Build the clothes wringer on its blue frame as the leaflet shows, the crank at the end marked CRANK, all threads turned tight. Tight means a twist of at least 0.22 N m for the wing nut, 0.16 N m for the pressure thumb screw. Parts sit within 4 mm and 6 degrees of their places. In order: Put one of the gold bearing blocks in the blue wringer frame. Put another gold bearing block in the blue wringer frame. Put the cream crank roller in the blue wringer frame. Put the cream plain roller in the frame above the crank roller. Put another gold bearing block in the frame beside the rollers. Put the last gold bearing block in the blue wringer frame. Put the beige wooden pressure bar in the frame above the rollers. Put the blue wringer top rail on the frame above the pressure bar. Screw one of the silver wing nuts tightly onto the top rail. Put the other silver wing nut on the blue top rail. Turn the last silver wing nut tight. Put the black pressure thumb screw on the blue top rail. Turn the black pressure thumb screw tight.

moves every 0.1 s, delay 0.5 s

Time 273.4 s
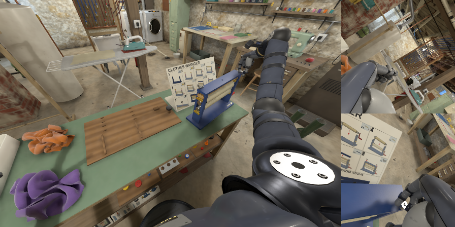C546 R607579415500600500494500600020t515520625i516567625m506544574r490541566l479540559e591572329 L385575275536483592593503464096t515512623i521394624m504394625r487393622l472396602e439630177 E474546

R490500481i499495499
R481500490i500492499
R476499501i501492499
R479499512
R486500520i501495500 L498501500
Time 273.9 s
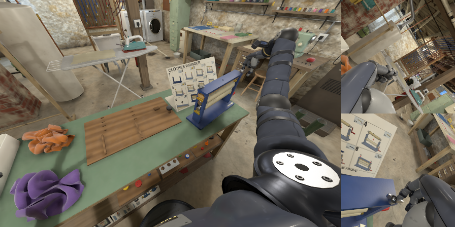C546 R614580412500600500493500600026t515521625i515580626m506544574r490541566l479540559e595575325 L385574275536483592593503464096t515512623i521394624m504394625r487393622l472396602e439629176 E474546

R500500521 L499501500
R513499517500499500500i501503501
R521498505i500505501
R521497495i500506501
R515497494i499505501
